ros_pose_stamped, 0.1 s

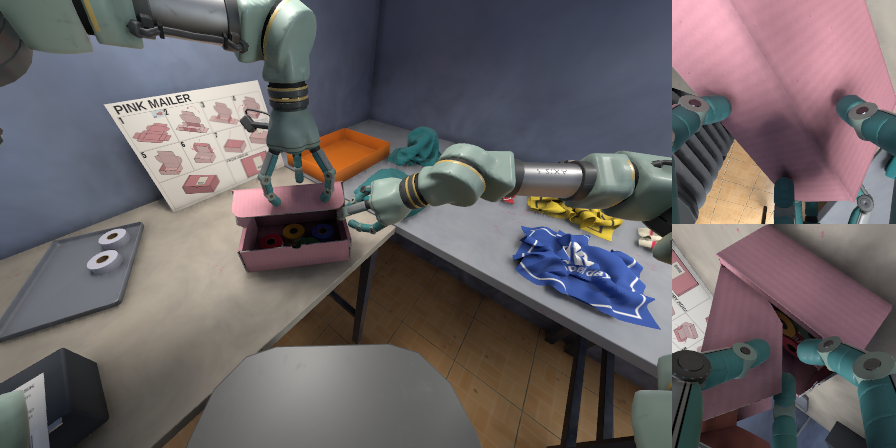R 500 -40 966, 39 66 -64, -91 19 -36, 23, tips 0 -21 146, 17 10 146, -16 10 146. L 486 61 1045, -4 0 -100, 99 13 -4, 87, tips 0 51 147, 45 -26 147, -45 -26 147. Base. Camera 110 -2 1291, 74 -2 -67, -2 -100 0
right_pose: {position: {x: 0.5003, y: -0.0401, z: 0.9656}, orientation: {x: -0.625, y: 0.654, z: 0.117, w: 0.409}}
right_gripper: {position: 0.0234}
right_thumb: {thumb_x: 0.0000, thumb_y: -0.0206, thumb_z: 0.1465}
right_index: {index_x: 0.0172, index_y: 0.0102, index_z: 0.1464}
right_middle: {middle_x: -0.0158, middle_y: 0.0098, middle_z: 0.1461}
left_pose: {position: {x: 0.4862, y: 0.0610, z: 1.0447}, orientation: {x: -0.661, y: -0.750, z: 0.012, w: 0.014}}
left_gripper: {position: 0.0871}
left_thumb: {thumb_x: 0.0000, thumb_y: 0.0514, thumb_z: 0.1470}
left_index: {index_x: 0.0445, index_y: -0.0259, index_z: 0.1469}
left_middle: {middle_x: -0.0449, middle_y: -0.0257, middle_z: 0.1468}
base: {forward: 0.0000, left: 0.0000, turn_left: 0.000}

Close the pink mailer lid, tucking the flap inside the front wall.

right_pose: {position: {x: 0.4850, y: -0.0645, z: 0.9644}, orientation: {x: -0.630, y: 0.651, z: 0.113, w: 0.408}}
right_gripper: {position: 0.0235}
right_thumb: {thumb_x: 0.0000, thumb_y: -0.0189, thumb_z: 0.1468}
right_index: {index_x: 0.0182, index_y: 0.0102, index_z: 0.1464}
right_middle: {middle_x: -0.0178, middle_y: 0.0098, middle_z: 0.1461}
left_pose: {position: {x: 0.4862, y: 0.0608, z: 1.0443}, orientation: {x: -0.661, y: -0.750, z: 0.010, w: 0.015}}
left_gripper: {position: 0.0874}
left_thumb: {thumb_x: 0.0000, thumb_y: 0.0516, thumb_z: 0.1470}
left_index: {index_x: 0.0449, index_y: -0.0260, index_z: 0.1469}
left_middle: {middle_x: -0.0450, middle_y: -0.0258, middle_z: 0.1470}
base: {forward: 0.0000, left: -0.0001, turn_left: 0.000}
